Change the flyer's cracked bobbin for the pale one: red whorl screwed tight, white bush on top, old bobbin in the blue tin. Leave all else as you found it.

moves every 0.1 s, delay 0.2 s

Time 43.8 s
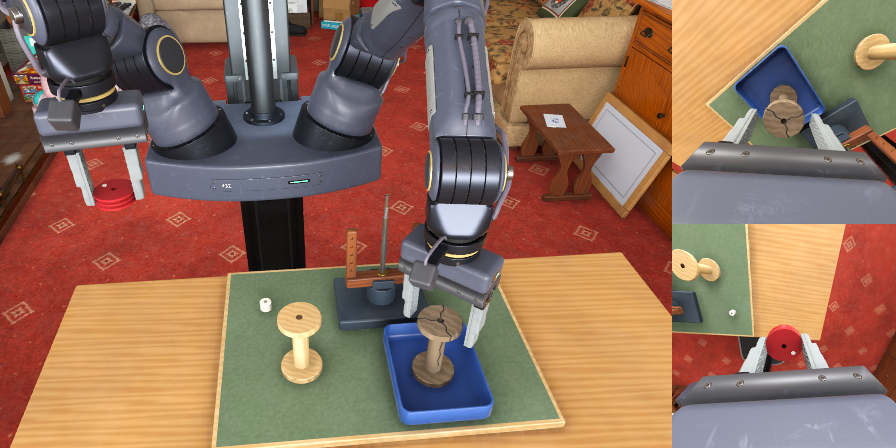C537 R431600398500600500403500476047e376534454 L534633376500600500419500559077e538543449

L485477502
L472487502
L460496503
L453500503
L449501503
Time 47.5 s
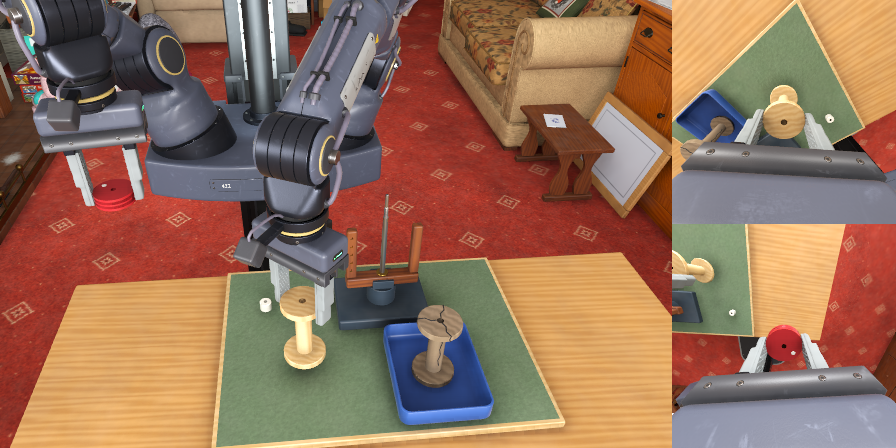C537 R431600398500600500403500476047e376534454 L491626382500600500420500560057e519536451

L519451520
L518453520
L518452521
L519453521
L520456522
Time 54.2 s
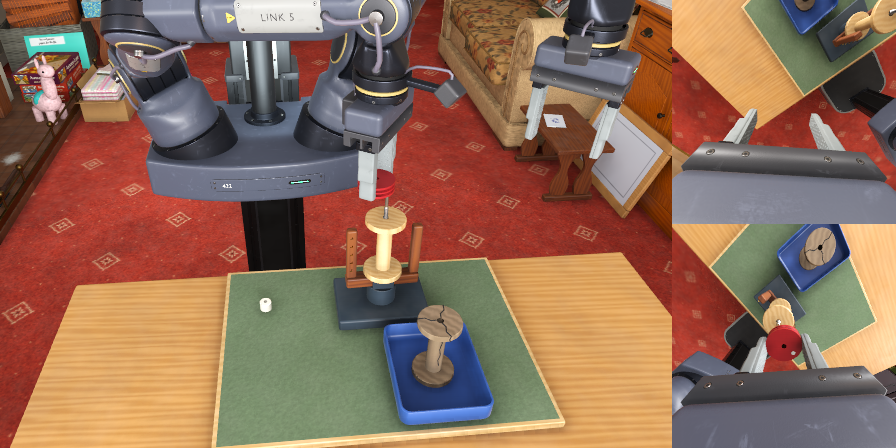C537 R517603409500600500458500409047e443554432 L579591417499600500420499560076e549520489

Re501501500
hold
hold
L498499501
R498498501
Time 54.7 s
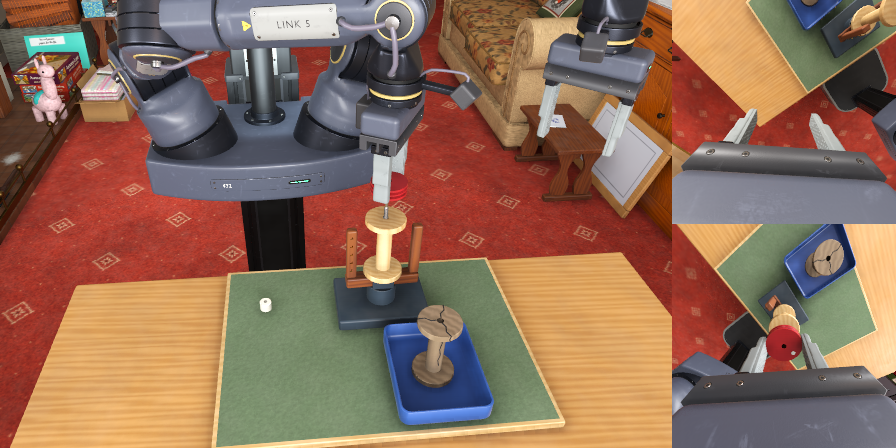C537 R518604409500600500459500409047e444555432 L580591418500600500420499560076e549520489

hold
R498498501
L499499501
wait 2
R499500501
R499502501
R498504501
R498505501
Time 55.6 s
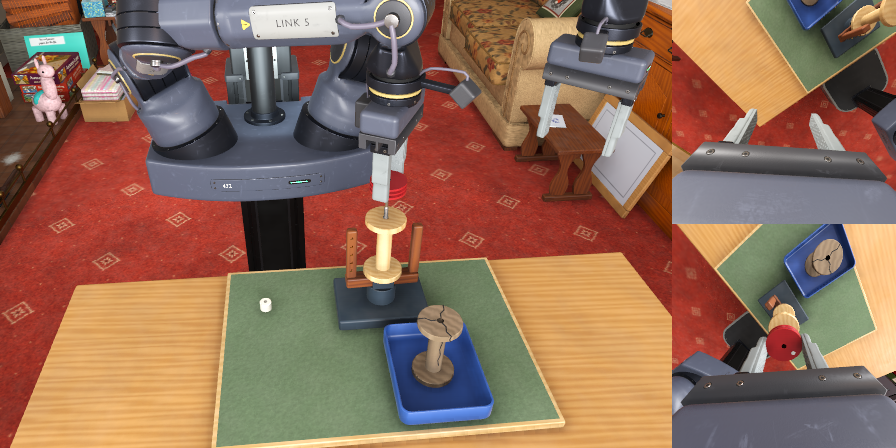C537 R518604409500600500459500409047e443555432 L580591418500600500420500560076e549520489

R499505501
R499505501
R499504501
R499504501
R499504501
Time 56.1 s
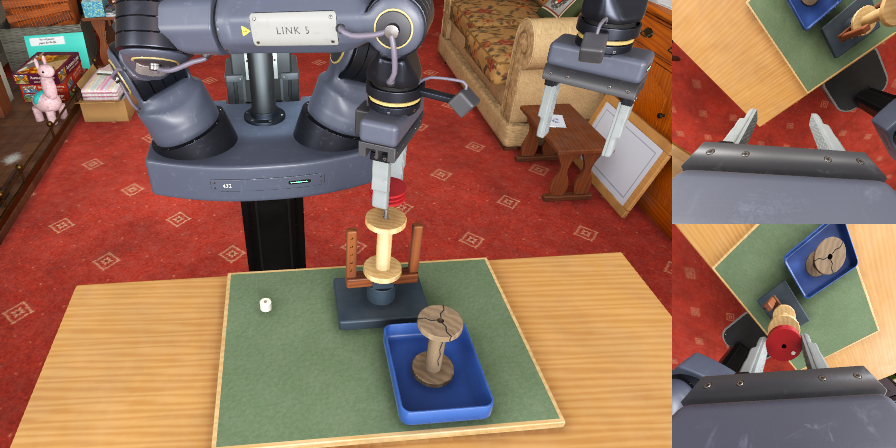C537 R518607409500600500459500409047e443556431 L580591418500600500420499560076e549520489

R498505501
R498505501
R499504501
R499504501
R499505501
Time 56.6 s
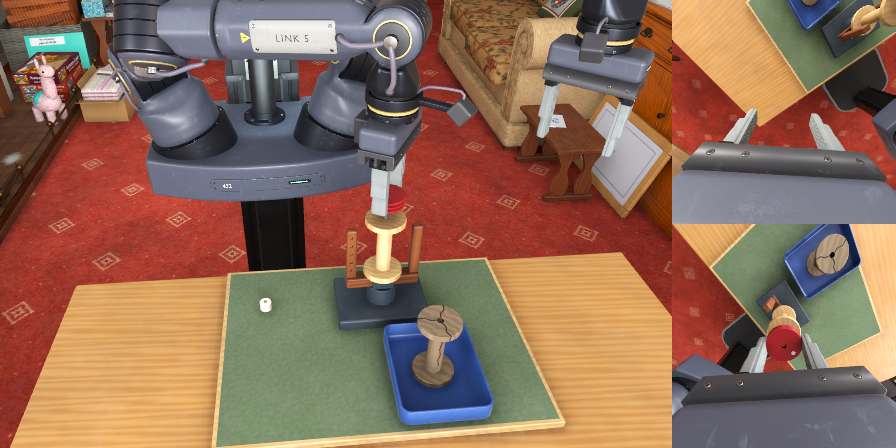C537 R518609409500600500459500409047e443556430 L580591418500600500420500560076e549520489

R499505500
R499504500
R499504501
R498505501
R498505501
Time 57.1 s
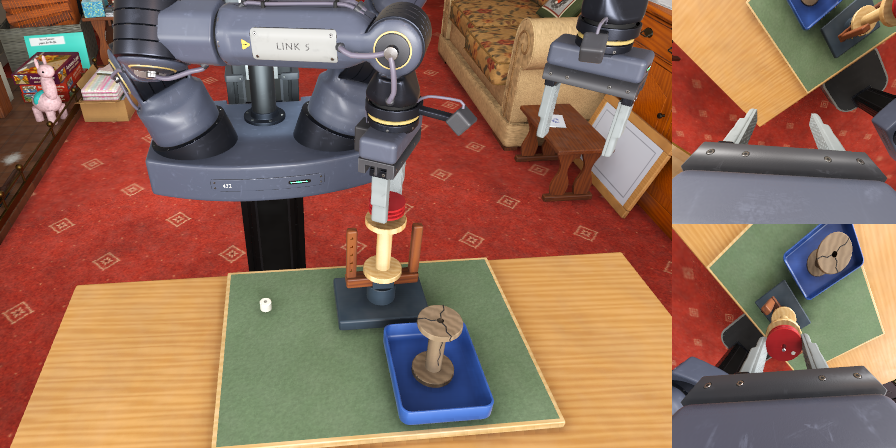C537 R518612409500600500459500409047e442557430 L580591418500600500420500560076e549520489

R499504501
R499499501
hold
hold
hold
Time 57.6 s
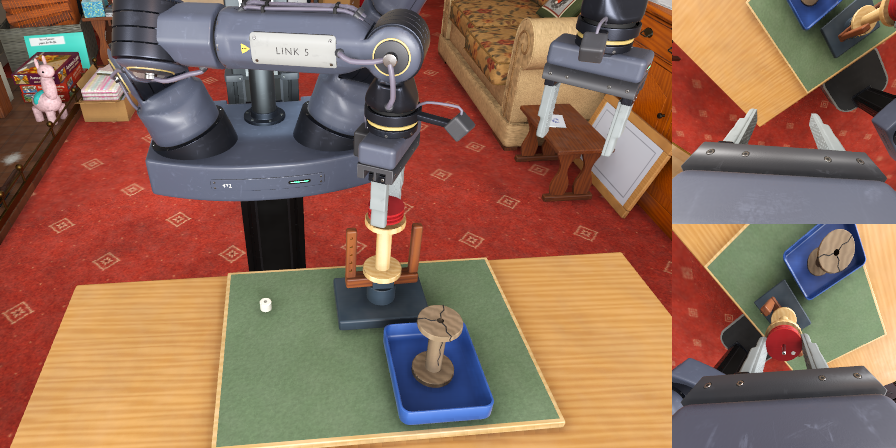C537 R518614409500600500459500409047e442558429 L580591418500600500420499560076e549520489

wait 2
R499500501
R499500502499502500500
R499500502499511500500
R499500501500524500500
R499500500500539499500
R499500501500550499500
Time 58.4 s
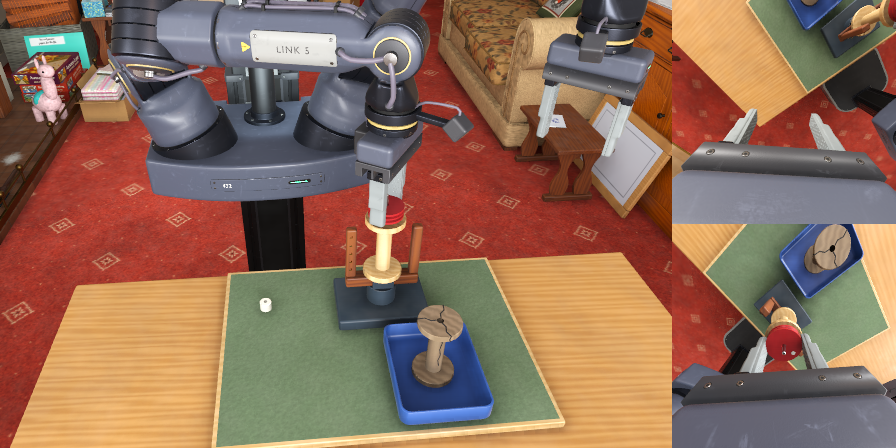C537 R518614409500600500444500417047e442557430 L580591418500600500420500560076e549520489

R499500501500554500500e501496503
R499500501500555500500
R499500501500555500500
R499500501500555500500
R499500501500556500500
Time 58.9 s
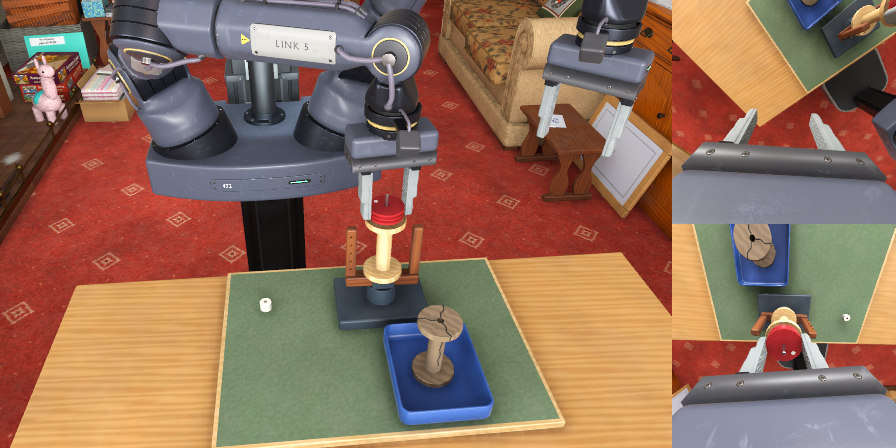C537 R518614409500600500400500500047e443553432 L580591418500600500420500560076e549520489

R499500501500556500500e502495504
R499500501500556500500
R499500501500555499500
R499500501500556500500
R499500501500557500500
